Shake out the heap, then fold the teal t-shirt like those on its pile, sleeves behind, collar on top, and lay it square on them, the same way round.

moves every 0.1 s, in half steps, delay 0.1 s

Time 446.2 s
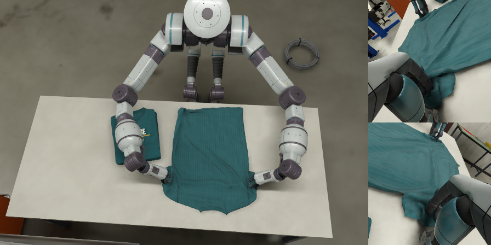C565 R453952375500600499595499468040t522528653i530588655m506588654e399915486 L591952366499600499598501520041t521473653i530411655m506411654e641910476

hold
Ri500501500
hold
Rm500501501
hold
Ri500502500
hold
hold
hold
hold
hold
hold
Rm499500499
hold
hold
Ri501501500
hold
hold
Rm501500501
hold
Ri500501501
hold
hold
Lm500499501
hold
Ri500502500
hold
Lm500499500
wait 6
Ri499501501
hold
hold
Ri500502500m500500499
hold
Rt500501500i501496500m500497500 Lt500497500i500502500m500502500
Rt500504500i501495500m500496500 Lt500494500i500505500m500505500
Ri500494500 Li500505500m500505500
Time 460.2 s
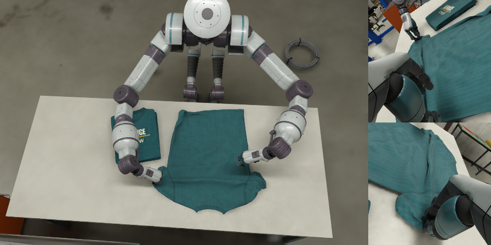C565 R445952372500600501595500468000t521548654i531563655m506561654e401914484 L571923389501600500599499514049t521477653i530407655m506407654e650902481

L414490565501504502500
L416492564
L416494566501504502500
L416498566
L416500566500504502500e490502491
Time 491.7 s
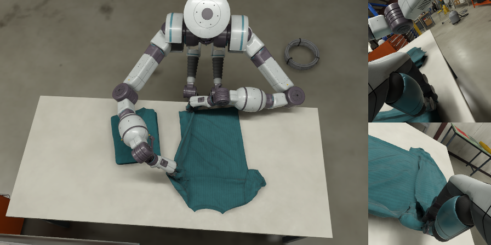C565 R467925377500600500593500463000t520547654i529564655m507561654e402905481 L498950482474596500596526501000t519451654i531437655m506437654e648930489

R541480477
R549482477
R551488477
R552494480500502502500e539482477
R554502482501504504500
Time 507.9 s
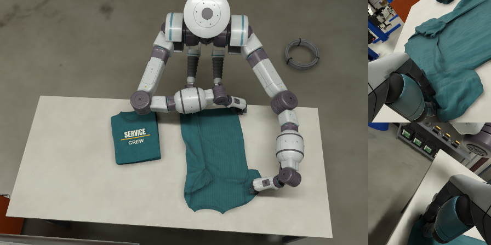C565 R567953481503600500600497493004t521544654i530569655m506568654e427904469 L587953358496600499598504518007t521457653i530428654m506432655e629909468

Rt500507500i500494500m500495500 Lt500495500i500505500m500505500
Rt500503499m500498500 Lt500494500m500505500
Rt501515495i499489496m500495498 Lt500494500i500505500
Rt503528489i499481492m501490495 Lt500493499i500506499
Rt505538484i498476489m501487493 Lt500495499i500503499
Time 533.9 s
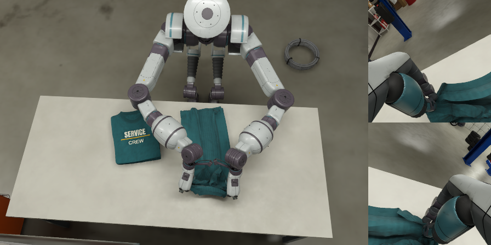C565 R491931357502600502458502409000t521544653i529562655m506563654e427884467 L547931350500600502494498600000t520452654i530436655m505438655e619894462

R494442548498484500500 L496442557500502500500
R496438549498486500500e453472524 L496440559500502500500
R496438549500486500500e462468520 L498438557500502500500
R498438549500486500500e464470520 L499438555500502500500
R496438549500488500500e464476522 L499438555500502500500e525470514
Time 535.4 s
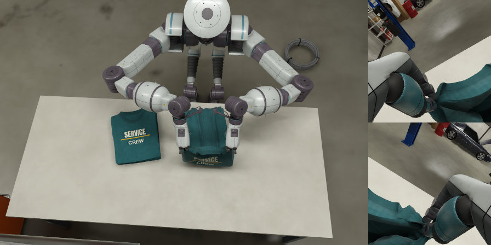C565 R489890399502600494497495400000t520545653i529563655m506559653e395869487 L545890397500600495499505600000t520452654i530436655m505438655e642878474

R498472551500486500500e473488524 L498474559500502500500e517482514
R497480536500490500500 L498482541
R498492516 L499492520
R499500504
L499502498
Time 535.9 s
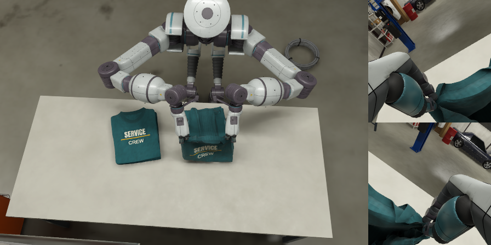C565 R488885409503600493506493400000t520545653i529563655m506558652e389867492 L544885409500600494500506600000t520452654i530436655m505438655e646875477

hold
Li499514495
hold
Lt503479493
R502500500 L500500500m501507497
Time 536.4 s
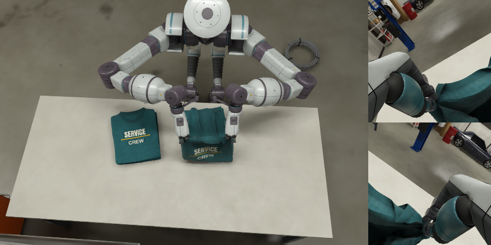C565 R488885408503600494506494400000t520545653i529563655m506558652e389867492 L544885408500600494500506600000t520451654i531438655m505438655e645875477

hold
R500498502 Lt503479493m501508496
Li498513495
hold
hold
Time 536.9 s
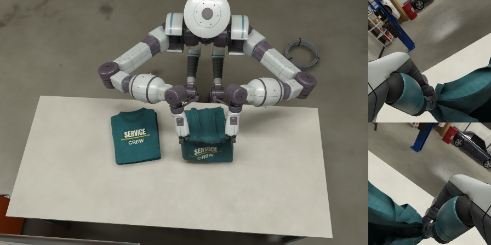C565 R488885408503600494506494400000t520545653i529563655m506558652e389867492 L544885408500600494500506600000t521449654i530440654m506438655e645875477

hold
R500502500 Lt503480493
hold
Re500492502 Le501494502
Re499488504 L500502500e503490505
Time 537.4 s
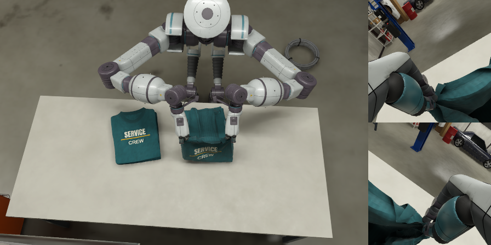C565 R488885409503600494506494400000t520545653i529563655m506558652e389867492 L544885408500600494500506600000t520449654i530439654m505438655e645875477

R500500500e499486504 Le506486508
Re499486504 Le506488508
Re499484506 Le504486507
Re499482506 Le504482507
R500504500e499484506 Le504482507
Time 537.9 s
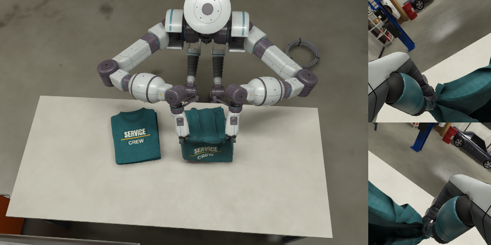C565 R488885408503600494506494400000t520545653i529563655m506558652e388864493 L544885408500600494500506600000t520449654i530439654m505438655e646872479

Re499482506 Le504484507
Re498476508 Le506478510
Re496474507 Le507476512
Re496472507 Le507472512
Re498474508 Le507472512
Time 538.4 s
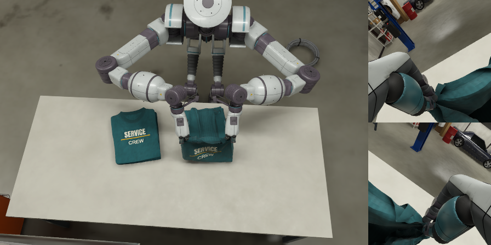C565 R488885408503600494506494400000t520545653i529563655m506558652e388858495 L544885408500600494500506600000t520449654i530439654m505438655e647867481

Re498474508 Le506472510
Re499476506 Le504478509
Re499476506 Le504478509
Re499472506 Le503472511
R500502500e500470508 L500502502e505468512
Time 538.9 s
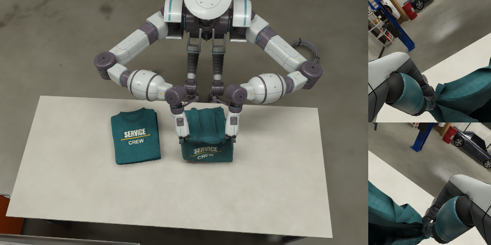C565 R488885408503600494505494400000t520545653i529563655m506558652e387852497 L544885408500600494500506600000t520449654i530439654m505438655e649860483

Re500468508 Le503468511
Re500468508 Le503468511
R500500500e500468508 L500500500e503468511
Re502472507 Le502470511
Re502474507 Le502474511
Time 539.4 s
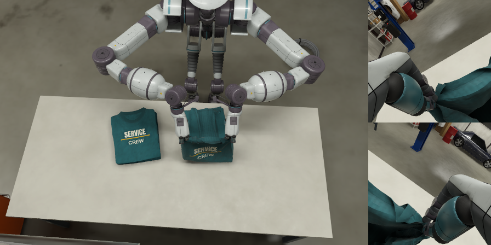C565 R488885408503600494506494400000t520545653i529563655m506558652e387844499 L544885408500600494500506600000t520449654i530439654m505438655e649852486

R500498500e502476507 Le502476509
Re503480505 L500498500e500480508
Re503482505 Le501482506
R500496500e501482504 Le501482506
Re501488504 L500500502e501488504
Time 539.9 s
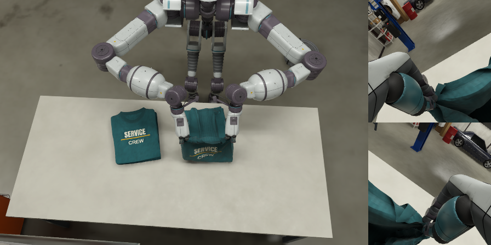C565 R488885408503600494506494400000t520545653i529563655m506558652e388838501 L544885408500600494500506600000t520449654i530439654m505438655e649846488

R500494500 Le501490504
L500496500
hold
hold
hold
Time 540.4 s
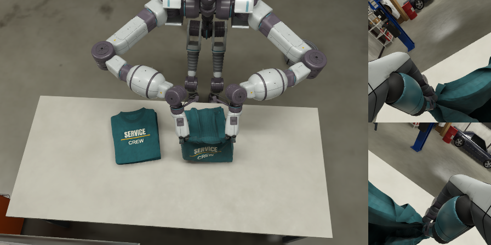C565 R488885408503600494506494400000t520545653i529563655m506558652e388836501 L544885408500600495500505600000t520449654i530439654m505438655e649844489

hold
hold
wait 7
R500500500 L500500500
R500502500 L500502500
R500504500e501492502 L500504500e501492504
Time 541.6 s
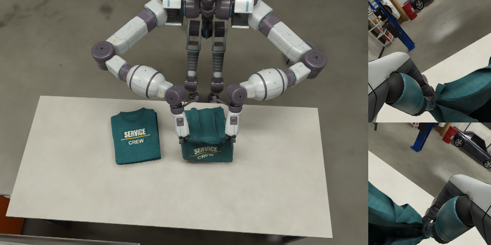C565 R488885408503600494506494400000t520545653i529563655m506558652e388836501 L544885408500600494500506600000t520449654i530439654m505438655e649844489

R500504500e503484505 Le500484508
R500500500e506476508 L500500500e498476510
R500506502502500500500e506476508 Le497474512
R500504502e508470510 Le497470514
Re509468513 L500504500e494466515
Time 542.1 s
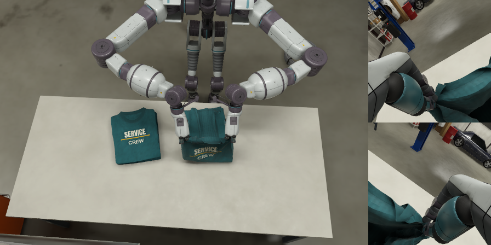C565 R488885408503600494505494400000t520545653i529563655m506558652e389832502 L544885408500600494500506600000t520449654i530439654m505438655e649840490

Re511468515 L500504500500502500500e493466519
Re515464516 L500504502e491462520
Re516462518 L502500500e491460520
R500500500e516466518 L500500502e489464520
R500500502e515474516 L500500502e490472516
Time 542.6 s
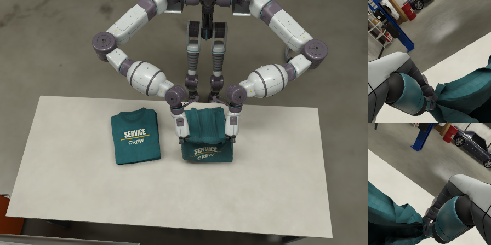C565 R488885408503600495506494400000t520545653i529563655m506558652e392822506 L544885408500600494501506600000t520449654i530439654m505438655e647830495

Re511480513 L500498500e493480513
R500496500498500500500 Le496486509
hold
R499496498
hold
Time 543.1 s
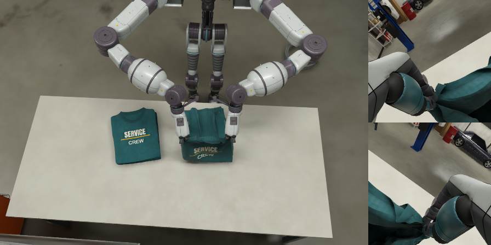C565 R488885409503600494506494400000t520545653i529563655m506558652e394818509 L544885408500600494501506600000t520449654i530439654m505438655e645825498

hold
hold
hold
hold
hold
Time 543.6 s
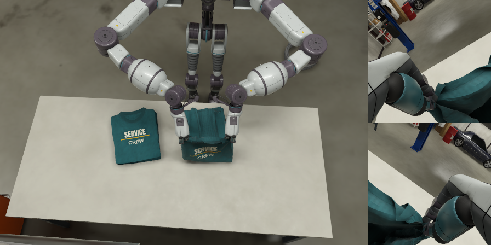C565 R488885408503600494505494400000t520545653i529563655m506558652e394818509 L544885408500600494501506600000t520449654i530439654m505438655e645825498

hold
hold
hold
hold
R501500515498498500500 L498500518496498499500
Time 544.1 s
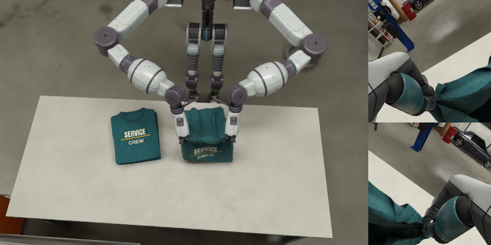C565 R488885408503600494505494400000t520545653i529563655m506558652e394818509 L544885408500600494501506600000t520449654i530439654m505438655e645825498

R499504531494496501500 L497504536494498501500
R496510550490494500500 L496512557490498500500
R495514561488492497500e460512538 L496516567488498499500e525512523
R496520565488490497500 L496522573488498499500e523514522
R495524563488490499500 L497524571488498499500e521516522
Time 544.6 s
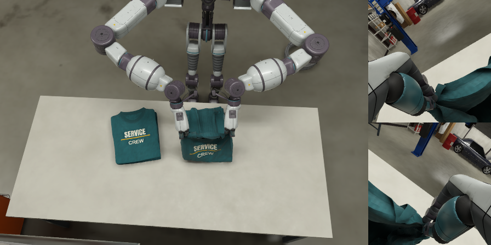C565 R488887415504599489509489401000t520545653i529563655m506558652e388821514 L544887416500599489499511599000t520449654i530439654m505438655e649828501

R495536563490492500500 L495534571490498500500e517526516
R496538559490492498500 L496536565490498500500e513528515
R497542555490492498500 L497540561490498500500e509530513
R495542552490492498500 L496542559490498500500e505530512
R495550552490492498500 L496550559490498500500e502536511
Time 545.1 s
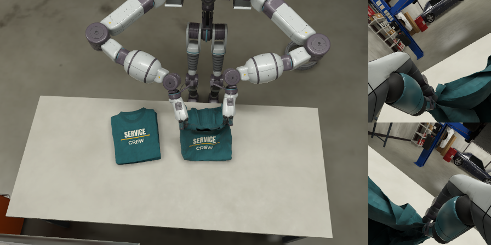C565 R487895432507597478517478404000t520545653i529563655m506558652e379827524 L543895435501597477497523597000t520449654i530439654m505438655e654833506

R496550549490492498500 L496548557490498500500e500538510
R498552549490492498500 L496552557490498498500e498540510
R496554549490494500500 L497554555490498498500e496542509
R496550549490494500500 L497550555490498500500e496540509
R494554550492492498500 L497552555492498500500e493542511
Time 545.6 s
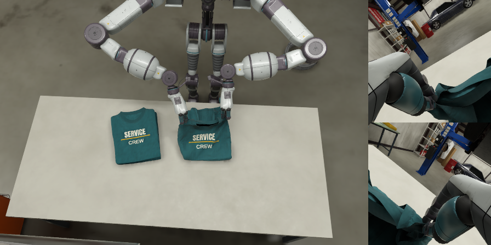C565 R486908444510595470522469408000t520545653i529563655m506558652e374837534 L542908449502595469496532595000t520449654i530439654m505438655e654843509

R496554550490492498500 L497552555492498500500e491546510
R495552546490494498500 L495550554490498500500e489544510
R496556549492494498500t503518494 L497556555492498498500e487548509
R497552547490492500500 L497554553490498500500e487548511
R497554547490492500500 L497554553492498500500e487548511
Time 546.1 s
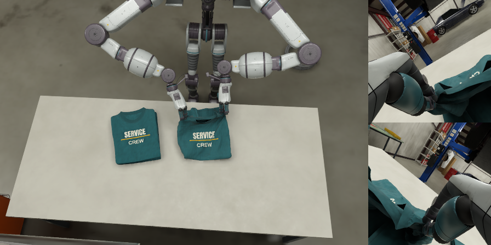C565 R486920455513593464527462411000t520545653i529563655m506558652e370847544 L541920462502592462495539592000t520449654i530439654m505438655e652855512

R497554547492494498500 L497554555492498500500e485548511
R497554547492496498500 L497554553492498498500e483546512
R497556547494496499500 L498556551494498499500e482546514
R495556546494496499500 L498554551496498499500e484544515
R495554544496496499500 L498554549496498499500e484544515
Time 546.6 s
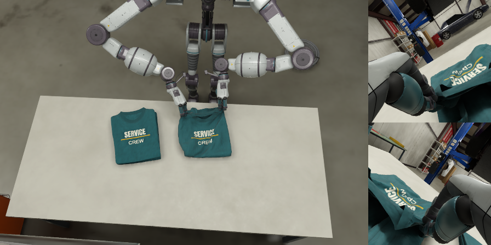C565 R485935468516589458531455417000t520545653i529563655m506558652e368856553 L541935476503589454493546589000t520449654i530439654m505438655e648867515

R498544534 L499544539e487534511
R501528523 L498530526
R501516513 L499516512
hold
hold
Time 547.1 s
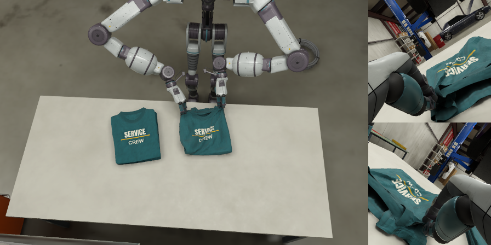C565 R485944476517588456532453418000t520545653i529563655m506558652e368861558 L540945485504588453493548588000t520449654i530439654m505438655e645874518

hold
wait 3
R499502498
hold
hold
hold
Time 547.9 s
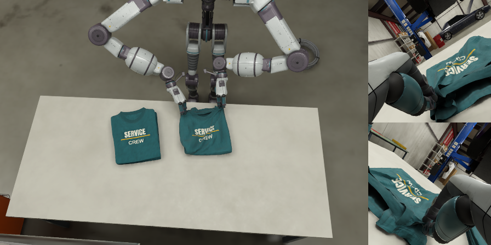C565 R484945476517588456532453418000t520545653i529563655m506558652e368861558 L541945485504588453493547588000t520449654i530439654m505438655e645874518

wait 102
R501500506 L500502502
R499500514500502500500 L501502502
R499502522500504500500 L501504504
R499504529500506500500 L502502507
R499504531 L502504507
R499504529500504500500 L502504507
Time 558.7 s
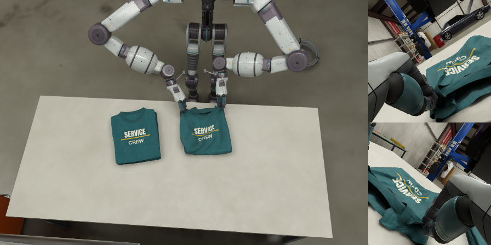C565 R484945480516588456530453417000t520545653i529563655m506558652e368862560 L541946486504588453493547588000t520449654i530439654m505438655e645875518

R499504522500504500500 L501504504
R500504516 L501502504
R500500508500502500500
hold
R500500500
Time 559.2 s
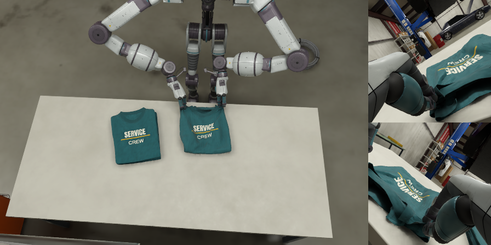C565 R484946485515588456528453416000t520545653i529563655m506558652e367864563 L541946487504588453493547588000t520449654i530439654m505438655e646875519

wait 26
Rt503517495i500487495 Lt503481493i499511495m501506496
Rt503508497i501497498m499508501 Lt502493496i500500499m500497498
Rt502493500i501513502m499520503 Lt502510499i500484501m500489498
Rt501485500i500515499m500525502 Lt502517500i501478501m500483500
Rt501482501i499521499m500518501 Lt502520501i501478500m500480501
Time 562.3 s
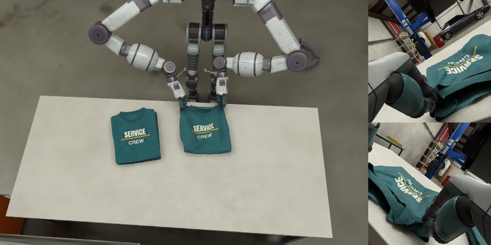C565 R484946485515588455528453416000t520546652i530566655m506567653e367864563 L541946487504588453493547588000t519451652i530437655m506435653e646875519

Rt500489501i500514499m500510500 Lt500513500i500486499
Rt500496500i500508500 Lt500505500
Li499498500
hold
hold
hold
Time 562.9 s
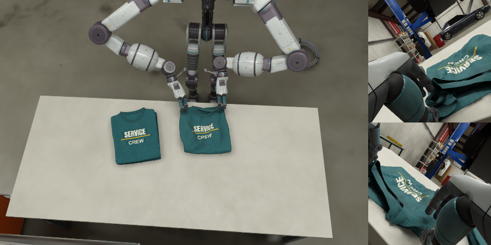C565 R484946485515588455528453416035t521530653i530586655m506586654e367864563 L541946487504588453493547588034t521469653i530414655m506415654e646875519

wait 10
R499488506e497490497 L501490504
R498476510 L502476511
R497460514500498500500 L503460515502504500500e513482497
R498452516502494500500 L504450515502506500500e519472497
R497446514504490501500 L507446512504508501500e527462498
R495444511505488503500 L508446510506512499500e532456504
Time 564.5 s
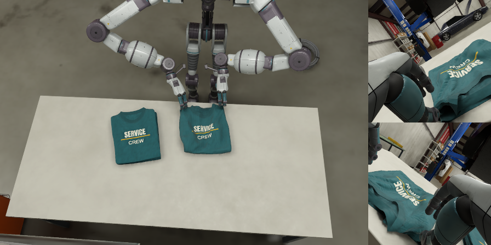C565 R483939487515588456529453417035t521530653i530586655m506586654e365859564 L542939489503588453495547588034t521469653i530414655m506415654e648872518

R494444509507486504500 L509444506506514499500e538450505
R493446504508486502500 L509446504506514499500e537450507
R491456502506490501500 L507456504506510501500e531458508
R494468501504494501500 L506470501504506501500
R496484499502496500500 L504484501502504500500
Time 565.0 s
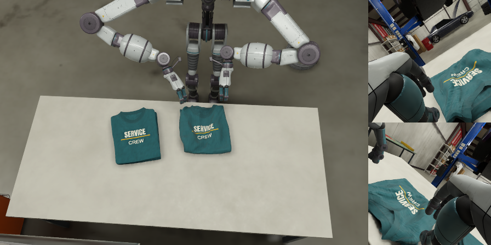C565 R482926490518591462539458418035t521530653i530586655m506586654e359847567 L543927491499590457504543590034t521469653i530414655m506415654e657860520

hold
hold
hold
L500500498
R502500499 B499499500
R505500497 L503500497
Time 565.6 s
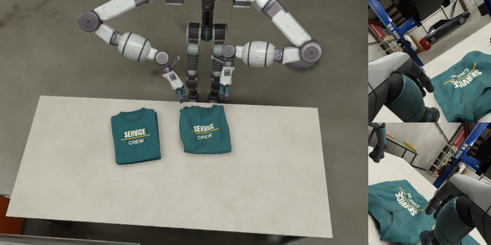C565 R481923490518591463541459418035t521530653i530586655m506586654e359845568 L544924491497591459505541591034t521469653i530414655m506415654e659858520

R505500495 L505500495 B498498500
R506498493 L506500493 B497497500
R508500492 L508500494 B497495500
R508500492 L508498492 B496495500
R509500490 L511500490 B495494500
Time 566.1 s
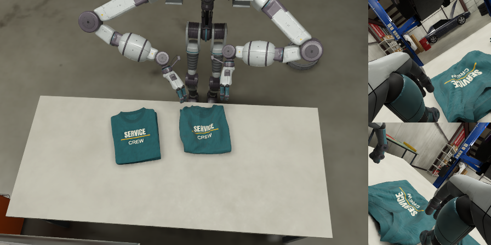C565 R482923489518591463541459418035t521530653i530586655m506586654e358846567 L544924491497591459505541591034t521469653i530414655m506415654e659857522

R511500488 L513500489 B495493500
R515500487 L515500489 B495492500
R516500485 L514498485 B494492500
R516500485 L514500483 B493492500
R518498486 L519500482 B492491500
